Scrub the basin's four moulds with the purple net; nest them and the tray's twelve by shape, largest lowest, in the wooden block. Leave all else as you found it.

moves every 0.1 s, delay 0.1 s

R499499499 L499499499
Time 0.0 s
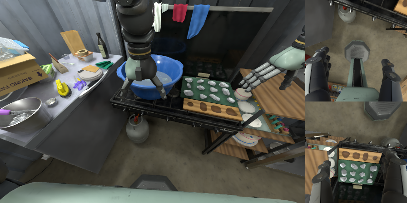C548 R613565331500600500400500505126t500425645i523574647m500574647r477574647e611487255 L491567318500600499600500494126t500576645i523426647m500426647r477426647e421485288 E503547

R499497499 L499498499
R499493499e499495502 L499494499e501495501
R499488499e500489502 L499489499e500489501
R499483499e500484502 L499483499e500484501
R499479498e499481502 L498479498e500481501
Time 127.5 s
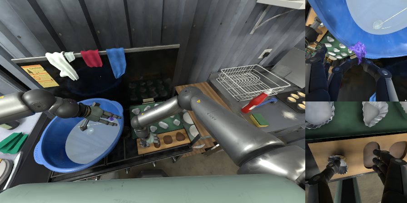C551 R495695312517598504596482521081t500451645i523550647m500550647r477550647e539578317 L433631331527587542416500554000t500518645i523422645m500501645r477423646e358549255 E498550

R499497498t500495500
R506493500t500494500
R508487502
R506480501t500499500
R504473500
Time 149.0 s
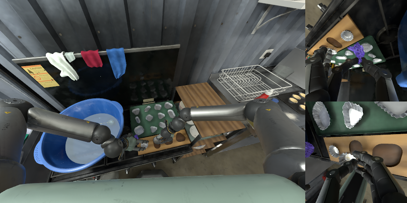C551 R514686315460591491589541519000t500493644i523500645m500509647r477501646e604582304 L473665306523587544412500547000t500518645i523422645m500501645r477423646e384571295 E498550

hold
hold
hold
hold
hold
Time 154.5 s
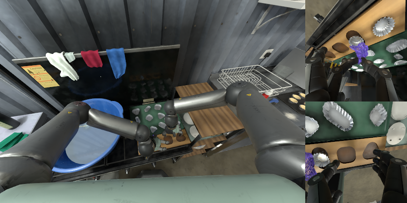C551 R535681323517599504596483521085t500448645i523550647m500551647r477550647e584571317 L508678310523587544412499547000t500518645i523422645m500501645r477422645e422590308 E498550

L501516500
R499499499 L497515494
R498499499 L496513492
R492500496 L496513491
R486502493 L496513491
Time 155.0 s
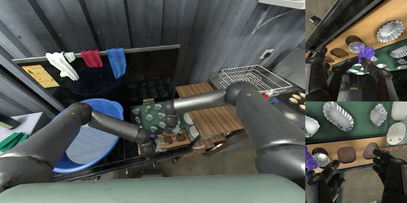C551 R534681323516599504596483520085t500448645i523550647m500551647r477550647e583572317 L507686309523587544412499547000t500518645i523422645m500501645r477422645e423592307 E498550

R484502492 L495512492
R484502492 L495510492
R490501494 L497506495
hold
hold
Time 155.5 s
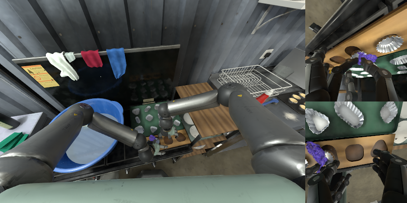C551 R528682320517599504596483520085t500448645i523550647m500551647r477550647e578574318 L506690306523587544412500547000t500518645i523422645m500501645r477422645e424592307 E498550

L501499499
hold
hold
hold
R507498503 L500490499e498495503
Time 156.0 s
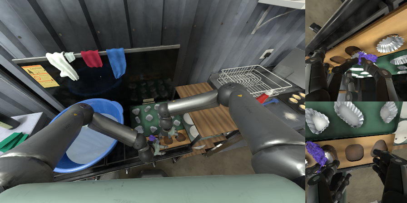C551 R528682320517599504596483521085t500448645i523550647m500551647r477550647e578574318 L506690306523587544412500547000t500518645i523422645m500501645r477422645e424593307 E498550

R515497506 L500481499
R519496507 L500476499
R517497506 L500475498
R510497503 L500476499
R503498501 L500479499e499501500
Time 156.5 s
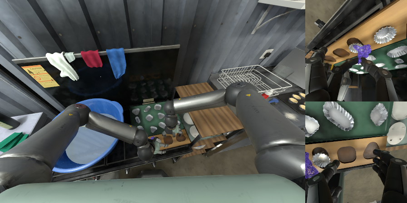C551 R535681323517599504596483521085t500448645i523550647m500551647r477550647e584572317 L506680306523587544412500547000t500518645i523422645m500501645r477422645e420593306 E498550

L500487499
hold
hold
hold
hold
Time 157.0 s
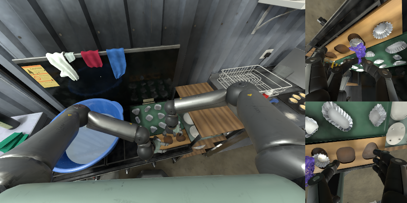C551 R536681323517599504596483521085t500448645i523550647m500551647r477550647e585571317 L506676306523587544412500547000t500518645i523422645m500501645r477422645e421593306 E498550

L509500501
L518501503
L521505503
L518509503
L509514500
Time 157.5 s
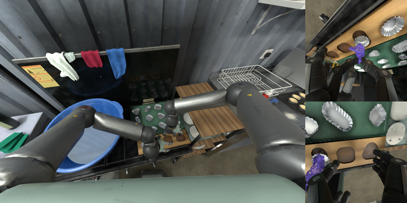C551 R535681323516599504596483521085t500448645i523550647m500551647r477550647e585571317 L513678307523587544412499547000t500518645i523422645m500501645r477422645e428596306 E498550

L500516498
L494514496
R498500498 L491512496
R492501496 L490512495
R485501493 L490512495
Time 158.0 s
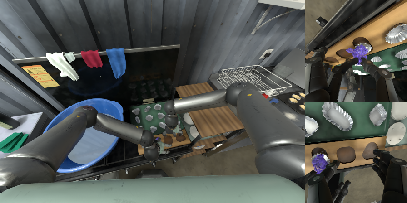C551 R534681323516599504596483521085t500448645i523550647m500551647r477550647e584572317 L511686306523587544412499547000t500518645i523422645m500501645r477422645e427595306 E498550

R482502492 L491511495
R483502491 L491510495
R489501494 L494506496
hold
hold
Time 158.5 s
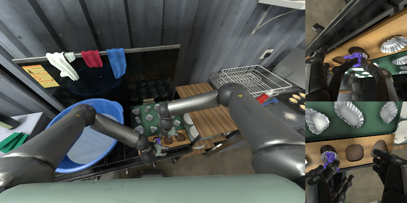C551 R528682320517599504596483521085t500448645i523550647m500551647r477550647e578574318 L508691304523587544412500547000t500518645i523422645m500501645r477422645e426594307 E498550

hold
hold
hold
hold
hold
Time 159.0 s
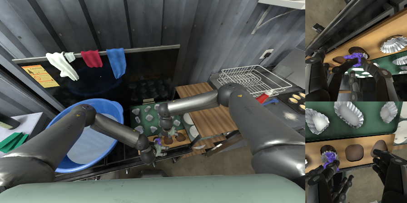C551 R528682320517599504596483521085t500448645i523550647m500551647r477550647e578574318 L508690304523587544412500547000t500518645i523422645m500501645r477422645e426594307 E498550

R507498502 L500491499
R515497505 L501481499e495498500
R518496507 L501476499e494500499
R517497506 L500474499e493503498
R510498503 L500476499500500500500
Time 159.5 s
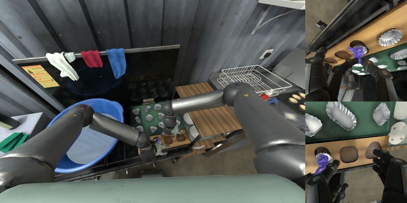C551 R534681322517599504596483521085t500448645i523550647m500551647r477550647e582572317 L508683304523587544412500547000t500518645i523422645m500501645r477422645e424594306 E498550

R503498501 L500479500t500484494m500520488
L500487499t500485494m500519489r500501500
Lm500518489
L500499499
hold
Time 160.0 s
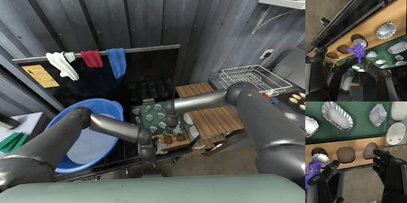C551 R535681323517599504596483521085t500448645i523550647m500551647r477550647e585571317 L508676304524587544412500547000t500518645i523422645m500501645r477423645e423596305 E498550

Lr500499500
hold
L505500501
L511502503
L511507502
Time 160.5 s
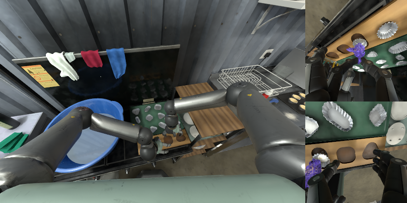C551 R535681323517599504596483521085t500448645i523550647m500551647r477550647e585571317 L510676305524587544412500547000t500518645i523422645m500501645r477422645e423596305 E498550

L507512501
L501514499
L498514498
L495513497
L493511497
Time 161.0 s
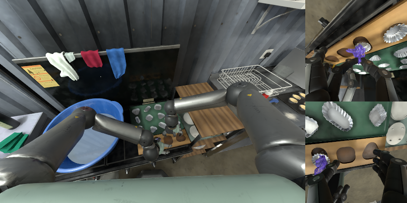C551 R535681323517599504596483521085t500448645i523550647m500551647r477550647e585571317 L511684305523587544412500547000t500518645i523422645m500501645r477422645e426596305 E498550

R494500497 L493510497
R487502493 L493511496
R482502491 L493511496
R482502491 L493510497
R488501494 L495506498
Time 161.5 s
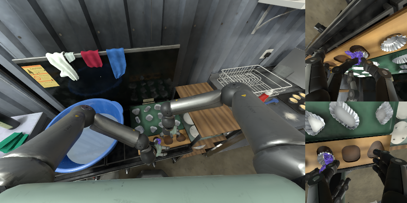C551 R529682320517599504596483520085t500448645i523550647m500551647r477550647e579574318 L508690304523587544412500547000t500518645i523422645m500501645r477422645e425594306 E498550

hold
R499499499
hold
hold
hold
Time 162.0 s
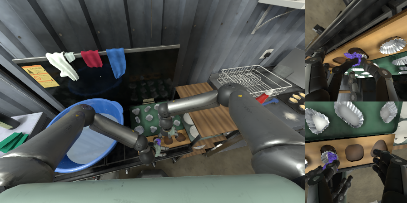C551 R528682320517599504596483521085t500448645i523550647m500551647r477550647e578574318 L507690304524587544412500547000t500518645i523422645m500501645r477422645e425594306 E498550

hold
R494503497
R487507495
R483511494
R483514494
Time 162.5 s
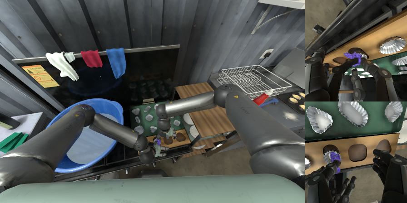C551 R523685319517599504596483520085t500448645i523550647m500551647r477550647e573577318 L507690304524587544412500547000t500518645i523422645m500501645r477422645e425594306 E498550

R489517495 L500501501
R495517498 L500503503
R499515499 L501503505
R500513499 L501503505
R500511499 L500503505e504496503
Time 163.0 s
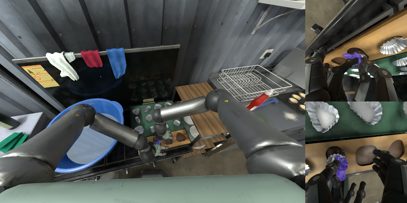C551 R520694318517599503596483520085t500448645i523550647m500551647r477550647e569582317 L507692306524587544412500547000t500518645i523422645m500501645r477422645e425593307 E498550

R500508499 L500503504
R501505499
Rt500498500
Lt500484494m500520488
Rt500497500 Lt500486494m500518489
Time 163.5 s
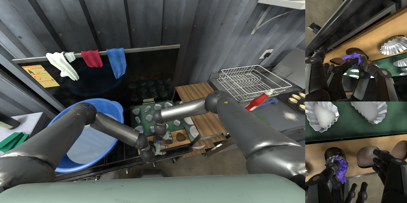C551 R520695318515599503597484521083t500450645i523550647m500551647r477550647e569583317 L507693307524587544412500547000t500518645i523422645m500501645r477422645e426592308 E498550

Rt500496500
hold
R500503498
R495503497t500494501 L496499499
R488502496 L490499498
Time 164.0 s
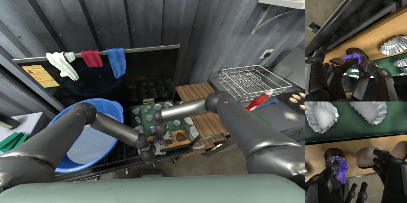C551 R519695318515599503597485520083t500450645i523550647m500551647r477550647e569583317 L507693307524587544412500547000t500518645i523422645m500501645r477422645e426592308 E498550

R489502496 L490500497
Rt500494500 L495500498t500484493m500521487
R509503499 L508499502t500482492m500523485
R524503502t500493500 L521499504t500486494m500518489r500501501
R524503503 L520499504t500484493m500521487
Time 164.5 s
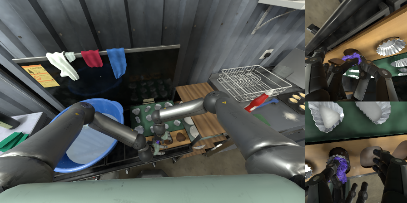C551 R521695318515599504597485520087t500446645i523550647m500551647r477550647e571583317 L508693307524587544412500547000t500518645i523423645m500501645r477422645e427593308 E498550

Rt500497500 L510500502t500481492m500525484
R494503496 L494500498t500483492i500501500m500522486
R478502493t500502500 L480500495t500481492m500525484e489489504
R477502493t500501500 L480499496t500479491m500527482e490488504
Rt500500499 Lt500484494m500520488r500501500
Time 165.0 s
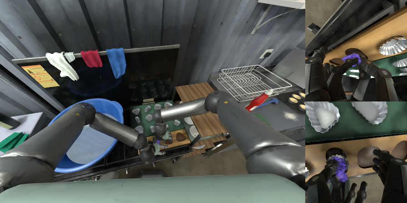C551 R517695317515599503597485520086t500447645i523550647m500551647r477551647e567584317 L505693306524587544412500547000t500518645i523424645m500501645r477423646e425591308 E498550

R508503499 L507500502t500483493m500521487
R524503503 L521500504t500486494m500518489
R525502503t500498500 L521499504t500484493i500499500m500521487r500499499
R513502500500500498500 Lt500481491m500525483
R494502496t500501501 L494499498t500483492m500522486r500499500
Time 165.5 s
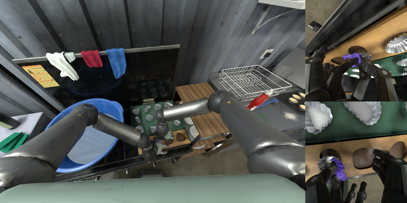C551 R523695319515599503597485520088t500445644i523550647m500551647r477551647e572583316 L510693308523587544412500547000t500518645i523423645m500501645r477424645e427594307 E498550

R477502493t500502501 L479500495t500486494i500501500m500518489
R477502493t500501501 L480499496
L490499498
R508502499 L507500501t500485494i500499500m500519489e507501501
R524503503t500494501e515495500 L521500504t500486494m500518489e516507499
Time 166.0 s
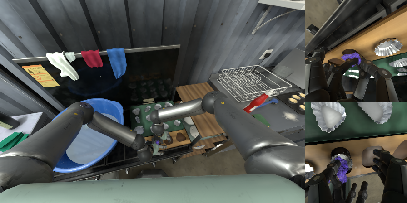C551 R517695317516599503597484520081t500452645i523550647m500551647r477551647e567584317 L505693306524587544412500547000t500518645i523424645m500501645r477423646e424591308 E498550

R525502503 L521499503t500485494m500519489
Rt500497501 Lt500483493m500521487
R494503496t500499500 L493500498t500486494m500518489
R478503493t500501500 L479500496
R477503493 L480499496
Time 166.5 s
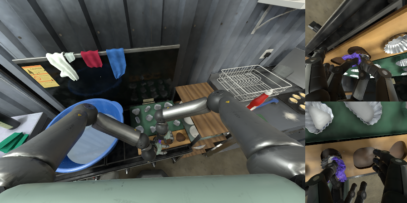C551 R520695318515599503597485520086t500447645i523550647m500551647r477551647e570582317 L508693307523587544412500547000t500518645i523423645m500501645r477423646e427594307 E498550

L491499498t500485494m500519489
R508502500 L508500501t500483493m500521487
R525503503 L522500504t500486494m500518489
R525503503t500496500 L521499504t500484493m500521487
Lt500482492m500523485e508501501
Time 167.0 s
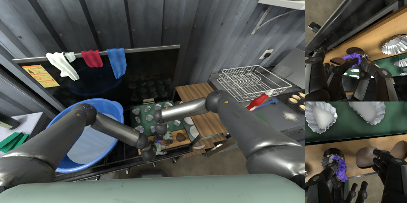C551 R523695319515599503597485520087t500446645i523550647m500551647r477551647e571582317 L510693308524587544412500547000t500518645i523423645m500501645r477423646e427594307 E498550

R494502496 L493500498t500486494m500518489
R478502493t500501500 L479500495t500485494m500519489
R477502493t500501500 L480499495t500486494m500518489
L490499498
R508502499t500497500 L507500501t500485494m500519489
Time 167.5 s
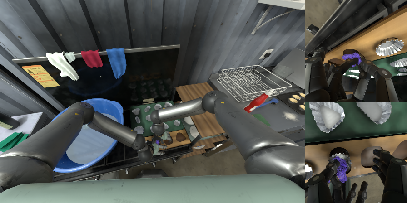C551 R517695317516599503597484520082t500451645i523550647m500551647r477551647e566584317 L505693306524587544412500547000t500518645i523423645m500501645r477423646e425591308 E498550

R524503503t500495500 L521500504t500486494m500518489
R525502503t500496500 L521499504
Rt500498500 Lt500485494m500519489
R494502496 L493500498t500486494m500518489e498495502
R477502493 L479500495t500485494m500519489e489489504
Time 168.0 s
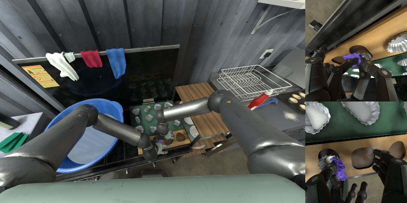C551 R522695318515599503597484520087t500446644i523550647m500551647r477551647e570582317 L509693307523587544412500547000t500518645i523423645m500501645r477423646e427594307 E498550

R477502493t500500501 L480499496t500486494m500518489e488490503
R489502496 L491499498t500485494m500519489e495495501
R508502500 L507500501t500483493m500521487
R524503503 L521500504t500486494m500518489
R525503503t500496500 L521499503
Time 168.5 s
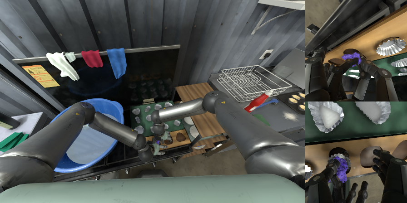C551 R519695318516599503597484520085t500448645i523550647m500551647r477551647e567584317 L507693307524587544412500547000t500518645i523423645m500501645r477423646e426592308 E498550

Rt500498500 Lt500485494m500519489
R494503496 L493500498t500486494m500518489
R478502493 L479500496
R478502493t500501501 L480499496
R489502496t500499500 Lt500485494m500519489
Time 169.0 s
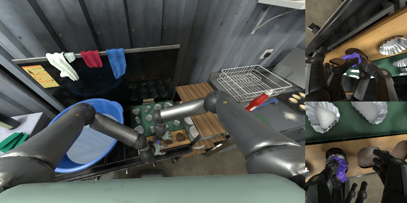C551 R518695317515599503597484520085t500448645i523550647m500551647r477551647e568583317 L505693306523587544412500547000t500518645i523423645m500501645r477423646e425593307 E498550

R507503499 L507500501t500483493m500521487
R524503503 L521500504t500486494m500518489e516507500
R525502503t500496500 L520499503t500485494m500519489
L510499502t500483493m500521487
R494502497 L494500498t500486494m500518489
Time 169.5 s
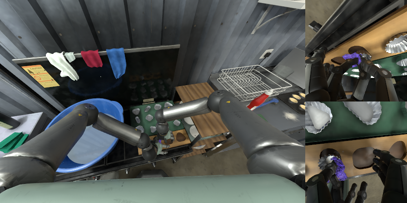C551 R523695319515599503597485520088t500445645i523550647m500551647r477551647e571582317 L510693307523587544412500547000t500518645i523423645m500501645r477423646e427594307 E498550

R478502493t500501501 L480500495
R477502493t500501501 L480499496
L490499498
Rt500498500 Lt500485494m500519489
R501503498 Lt500486494m500518489
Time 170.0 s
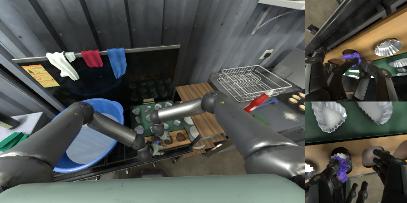C551 R517695317516599503597484520082t500451646i523550647m500551647r477551647e566584317 L505693306524587544412500547000t500518645i523423645m500501645r477423646e424591308 E498550

Rt500495500
Rt500495500
Rt500494499
Rt500494499
Rt500493499
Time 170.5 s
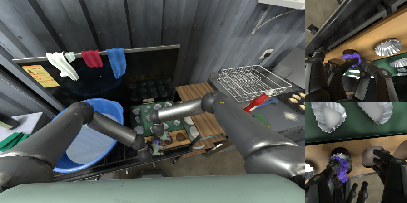C551 R516695317516599503597484520083t500450645i523550647m500551647r477551647e566584317 L504693306524587544412500547000t500518645i523423645m500501645r477423646e424591308 E498550

R503502498 L502500500
R514502500 L512500502
R525502503t500494500 L521499504
R521502502 L518499503t500484494m500520488
R508502499 L506499501t500481492m500524485r500499499e506499501
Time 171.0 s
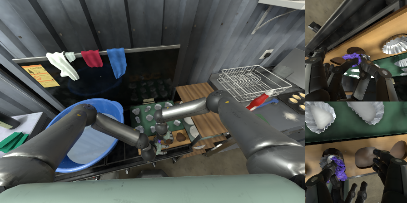C551 R523695319516599503597484520090t500443644i523550647m500551647r477551647e571583317 L510693307524587544412500547000t500518645i523423645m500501645r477423646e427594307 E498550

R489502495t500501501 L489500497t500486494m500518489r500501500
R476502493t500502501 L478500495t500483492m500522486r500500499
R479502494t500502501 L482500496t500484493i500501500m500521487r500501500
R494502497 L495499499t500486494m500518489
R513503500 L512499502r500499500
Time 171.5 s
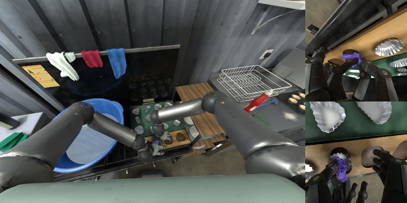C551 R517695317516599503597484520083t500450645i523550647m500551647r477551647e567584317 L505693306524587544412500547000t500518645i523424646m500501645r477424645e425591308 E498550

R526503503 L522500504i500499500
R522503502t500498500 L518500503t500484494m500520488
R508503499 L505499501t500485494m500519489
R489503495t500501500 L488499497t500486494m500518489
R476502493t500502500 L478500495e488488504
